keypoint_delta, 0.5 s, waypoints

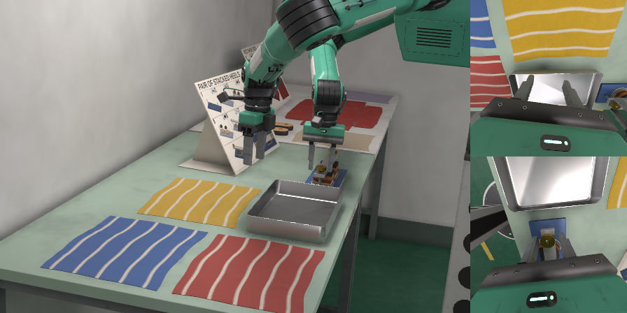R 272 531 1892, 0 100 0, -98 0 20, 42. L 76 464 1701, 0 100 0, 46 0 89, 61. Base. Camera 614, 2 26 96, 100 -6 0

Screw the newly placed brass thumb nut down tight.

R499499498482499558521499440 L500500500
